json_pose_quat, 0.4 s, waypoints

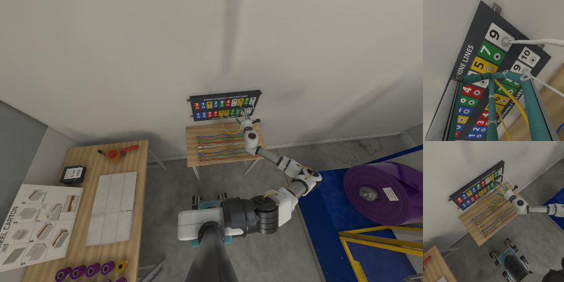R 708 -291 283, 98 0 -21, -21 1 -98, 2, tips 0 -10 200, 5 -2 195, -6 -1 196. Base. Camera 42 -16 1137, 45 -3 -89, -9 -100 -1
{"arm": {"position": [0.708, -0.291, 0.283], "rotation": [0.448, -0.546, 0.553, -0.443], "gripper": 0.002, "thumb": [0.000, -0.010, 0.200], "index": [0.005, -0.002, 0.195], "middle": [-0.006, -0.001, 0.196]}, "base": [0.000, 0.000, 0.000]}

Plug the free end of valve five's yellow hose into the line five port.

{"arm": {"position": [0.726, -0.292, 0.283], "rotation": [0.480, -0.523, 0.526, -0.468], "gripper": 0.010, "thumb": [0.000, -0.009, 0.200], "index": [-0.012, -0.006, 0.188], "middle": [0.012, -0.007, 0.188]}}
